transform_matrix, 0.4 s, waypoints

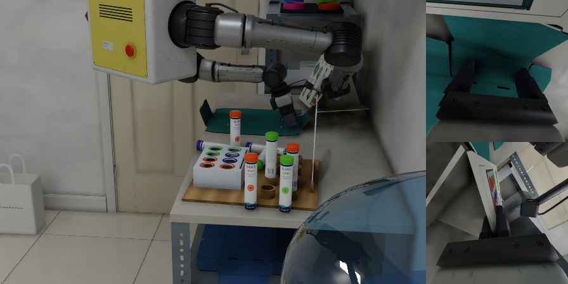R 622 -231 998, 64 71 -29, -57 69 44, 3. L 540 -156 887, 26 -25 -93, -76 -64 -4, 80. Base. Camera -1097 -1389 1528, 67 66 -34, 70 -71 0
right matrix: -0.517 -0.567 0.641 0.622 0.117 0.695 0.710 -0.231 -0.848 0.442 -0.293 0.998; gripper: 0.003
left matrix: 0.592 -0.763 0.258 0.540 -0.723 -0.645 -0.249 -0.156 0.357 -0.039 -0.933 0.887; gripper: 0.080
base: 0.000 0.000 0.000

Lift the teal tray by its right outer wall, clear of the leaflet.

right matrix: -0.513 -0.571 0.640 0.622 0.106 0.698 0.708 -0.232 -0.852 0.431 -0.298 0.996; gripper: 0.000
left matrix: 0.592 -0.764 0.256 0.540 -0.722 -0.644 -0.252 -0.156 0.357 -0.036 -0.933 0.884
